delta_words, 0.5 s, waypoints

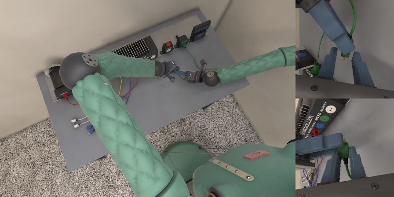R 199 1059 464, -76 52 40, 64 71 30, 17. L 180 1057 482, 64 71 30, -64 71 -30, 28. Base. Camera 1141, 1 96 27, 100 -1 0

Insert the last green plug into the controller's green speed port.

R left 45 down 6 away 8 tipaway 5 tipright 11 close 17 L left 77 up 18 near 43 tipnear 3 ccw 9 tipleft 4 B500500500
